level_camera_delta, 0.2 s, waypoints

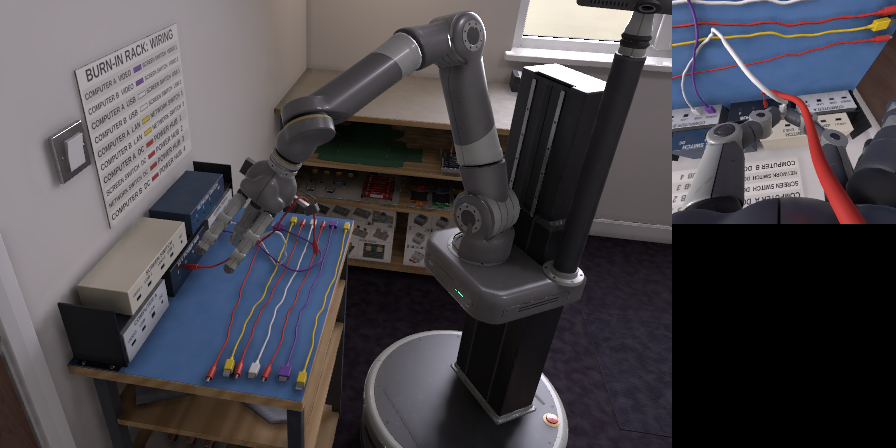R -174 591 909, -48 87 1, -25 -13 -96, 2, tips 0 -15 175, 30 127 155, 0 10 177, -30 126 156. Base. Camera 756, 1 52 85, 100 -3 0

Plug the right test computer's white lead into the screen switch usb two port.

R500500500500500500498t500535479i500500500m500449462 B500500500
